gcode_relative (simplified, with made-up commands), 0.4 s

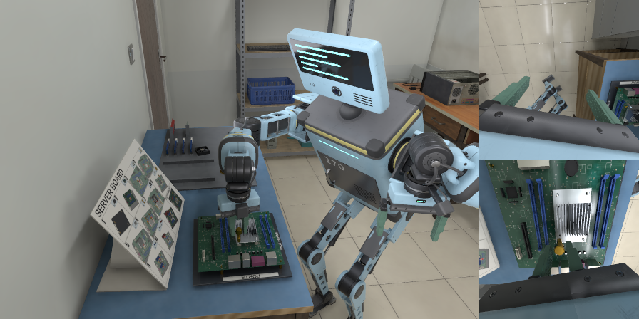R 609 18 96, 0 0 -100, -95 31 0, 26. L 380 379 225, -1 0 -100, 71 -71 -1, 110. Base. Camera 1043 647 751, -50 -72 -48, -82 58 -1

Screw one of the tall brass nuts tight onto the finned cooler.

T1 G91 G1 X0.2 Y-1.5 Z-0.7 A0.0 B0.0 C40.3 S26.4
